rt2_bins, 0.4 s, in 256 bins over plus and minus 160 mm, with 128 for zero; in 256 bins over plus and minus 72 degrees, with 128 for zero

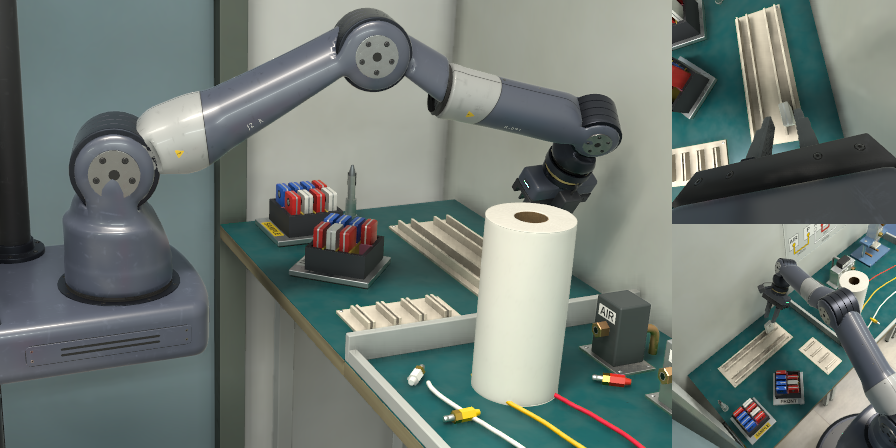R 687 -38 99, -4 54 -84, 100 7 0, 31. Base. Camera -234 -1405 677, 38 86 -34, 92 -39 3

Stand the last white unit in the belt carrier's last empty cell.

0 129 133 115 128 128 127 199 128 128 128
